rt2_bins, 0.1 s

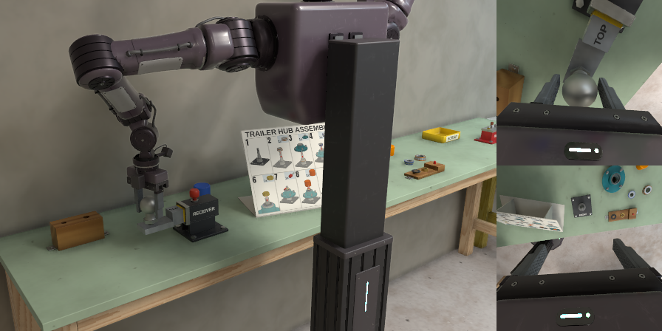R 355 -500 539, 0 0 -100, 0 -100 0, 110. L 300 358 105, 0 0 -100, -93 -37 0, 63. Base. Camera -933 838 658, 80 -52 -31, -55 -84 0

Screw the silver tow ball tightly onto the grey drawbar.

0 128 128 128 128 128 128 0 128 128 128 128 127 168 110 128 128 128
